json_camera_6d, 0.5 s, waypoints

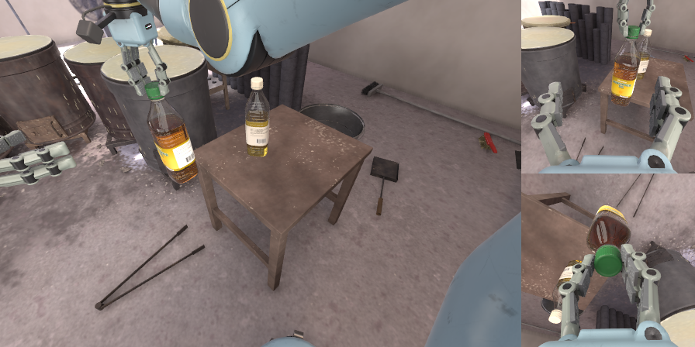R -235 -187 502, 0 70 71, -97 -18 18, 35. L -377 -53 398, 40 -55 74, 92 29 -28, 104. Camera 564, 0 -70 -71
{"right": {"position": [-0.235, -0.187, 0.502], "rotation": [-0.254, 0.691, -0.677, -0.967, -0.178, 0.181], "gripper": 0.035}, "left": {"position": [-0.377, -0.053, 0.398], "rotation": [0.059, -0.787, -0.615, 0.916, 0.287, -0.279], "gripper": 0.104}}

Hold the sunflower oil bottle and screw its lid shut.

{"right": {"position": [-0.314, -0.187, 0.398], "rotation": [0.012, 0.715, -0.699, -1.000, 0.007, -0.010], "gripper": 0.026}, "left": {"position": [-0.376, -0.055, 0.392], "rotation": [0.059, -0.787, -0.614, 0.911, 0.294, -0.289], "gripper": 0.104}}
